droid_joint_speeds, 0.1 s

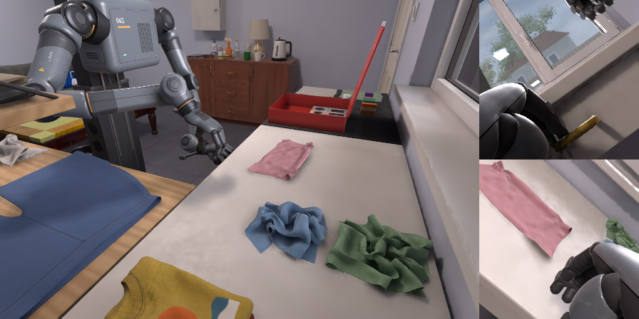R joints 14 50 -39 118 19 -67 52, 539 -196 832, 0 0 -100, 100 6 0, 33, tips 17 22 124, 26 72 125, 6 72 125, -15 72 121. L joints 17 13 -69 54 -93 -58 140, 522 -31 686, 77 -13 -62, -62 7 -78, 8, tips 17 -36 122, 25 -61 124, 6 -61 124, -14 -62 121. Torso joints 653. Base. Camera 920 -859 1199, -34 81 -47, 92 39 0

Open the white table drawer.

[-0.01, 0.01, 0.00, 0.03, -0.01, -0.01, 0.01, 0.66, 0.000, 0.000, 0.000, 0.000, 0.000, 0.000, 0.000, 0.000, 0.000, 0.000, 0.000, 0.000, -0.01, 0.01, 0.00, 0.03, 0.00, -0.01, -0.01, 1.00, 0.008, -0.068, -0.034, 0.000, 0.047, -0.018, 0.000, 0.033, -0.008, 0.000, 0.000, 0.000, 0.000, 0.000, 0.000, 0.00]
